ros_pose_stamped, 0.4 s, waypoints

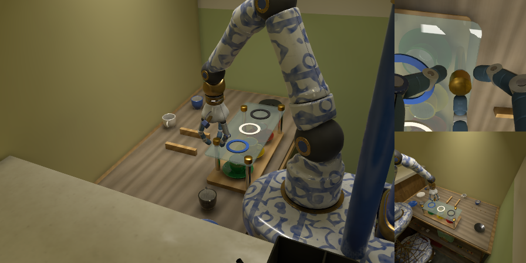R 413 -167 164, 0 0 -100, 91 -42 0, 37, tips 0 -27 147, 23 13 147, -24 14 146. Base. Camera -33 746 839, 42 -74 -53, -89 -45 -7
pose: {position: {x: 0.4134, y: -0.1669, z: 0.1642}, orientation: {x: 0.842, y: 0.540, z: 0.000, w: 0.000}}
gripper: {position: 0.0374}
thumb: {thumb_x: 0.0000, thumb_y: -0.0267, thumb_z: 0.1467}
index: {index_x: 0.0228, index_y: 0.0131, index_z: 0.1467}
middle: {middle_x: -0.0235, middle_y: 0.0136, middle_z: 0.1462}
base: {forward: 0.0000, left: 0.0000, turn_left: 0.000}

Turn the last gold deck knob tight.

pose: {position: {x: 0.4131, y: -0.1671, z: 0.1646}, orientation: {x: 0.513, y: 0.858, z: 0.000, w: 0.001}}
gripper: {position: 0.0379}
thumb: {thumb_x: 0.0000, thumb_y: -0.0269, thumb_z: 0.1468}
index: {index_x: 0.0231, index_y: 0.0133, index_z: 0.1468}
middle: {middle_x: -0.0236, middle_y: 0.0135, middle_z: 0.1461}
